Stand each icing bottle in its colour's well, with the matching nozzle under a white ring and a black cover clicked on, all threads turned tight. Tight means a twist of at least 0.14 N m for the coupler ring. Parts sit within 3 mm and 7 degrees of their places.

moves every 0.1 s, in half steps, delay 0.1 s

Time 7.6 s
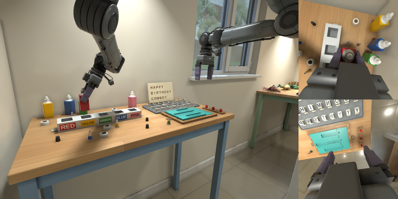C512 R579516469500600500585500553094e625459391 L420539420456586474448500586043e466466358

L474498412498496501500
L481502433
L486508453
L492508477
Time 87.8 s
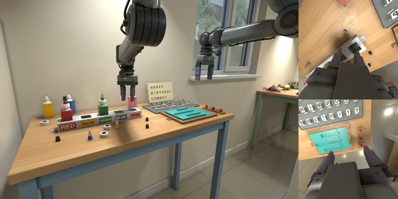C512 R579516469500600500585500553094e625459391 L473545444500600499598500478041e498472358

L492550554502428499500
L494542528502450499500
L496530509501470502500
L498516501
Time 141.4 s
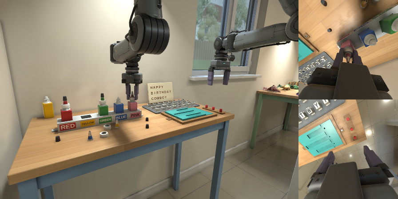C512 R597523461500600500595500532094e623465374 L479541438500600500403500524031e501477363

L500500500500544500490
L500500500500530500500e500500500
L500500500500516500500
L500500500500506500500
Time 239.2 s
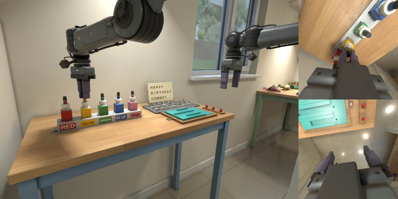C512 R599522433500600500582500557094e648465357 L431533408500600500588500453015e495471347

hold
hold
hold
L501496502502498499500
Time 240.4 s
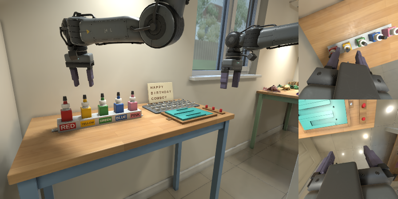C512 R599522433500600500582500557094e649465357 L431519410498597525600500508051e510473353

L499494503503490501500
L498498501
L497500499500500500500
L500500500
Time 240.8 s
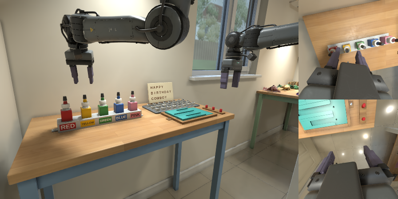C512 R599522433500600500582500557094e648465357 L431517410494596529598500518051e512474353

hold
hold
hold
hold
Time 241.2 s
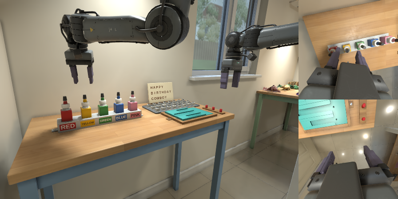C512 R599522433500600500582500557094e648465357 L431517410495596529598500518051e513474353

hold
hold
hold
hold
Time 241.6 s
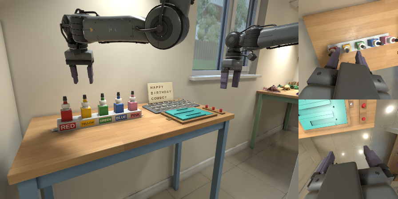C512 R599522433500600500582500557094e648465357 L431517410495596529598500518051e513474353

hold
hold
hold
hold
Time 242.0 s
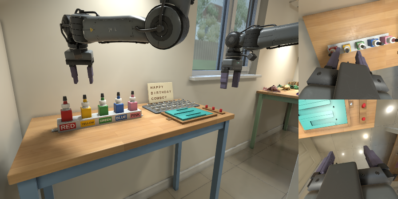C512 R599522433500600500582500557094e648465357 L431517410495596529598500518051e513474353

done
